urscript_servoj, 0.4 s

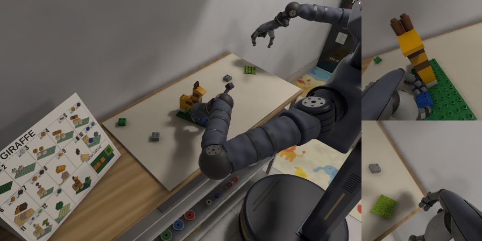R joints 91 70 -89 100 87 -55 5, 569 -339 133, 1 0 -100, 91 42 0, 60, tips 15 9 124, 23 84 125, 6 84 125, -10 40 66, -22 39 59. L joints 70 71 -87 130 39 -63 91, 476 237 39, 6 -25 -97, -97 -25 0, 26, tips 15 -27 124, 23 -67 125, 6 -67 125, -10 -43 56, -22 -42 51. Torso joints 572. Camera -72 937 889, 50 -51 -70, -71 -70 0
servoj([1.5923, 1.2288, -1.5523, 1.7369, 1.5261, -0.9598, 0.0893]) # right
rq_move(95) # right
set_thumb([0.015, 0.009, 0.124]) # right
set_index([0.023, 0.084, 0.125]) # right
set_middle([0.006, 0.084, 0.125]) # right
set_ring([-0.010, 0.040, 0.066]) # right
set_little([-0.022, 0.039, 0.059]) # right
servoj([1.2219, 1.2386, -1.5158, 2.2734, 0.6735, -1.0920, 1.5914]) # left
rq_move(187) # left
set_thumb([0.015, -0.027, 0.124]) # left
set_index([0.023, -0.067, 0.125]) # left
set_middle([0.006, -0.067, 0.125]) # left
set_ring([-0.010, -0.043, 0.056]) # left
set_little([-0.022, -0.042, 0.051]) # left
set_torso([0.572])

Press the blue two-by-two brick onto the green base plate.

servoj([1.5921, 1.2249, -1.5526, 1.7330, 1.5261, -0.9608, 0.0892]) # right
set_index([0.023, 0.085, 0.125]) # right
set_ring([-0.010, 0.041, 0.065]) # right
set_little([-0.021, 0.039, 0.059]) # right
servoj([1.2119, 1.2293, -1.5392, 2.2571, 0.6457, -1.0728, 1.6060]) # left
rq_move(226) # left
set_thumb([0.018, -0.054, 0.115]) # left
set_index([0.022, -0.052, 0.121]) # left
set_middle([0.005, -0.054, 0.120]) # left
set_ring([-0.011, -0.042, 0.056]) # left
set_little([-0.021, -0.041, 0.052]) # left
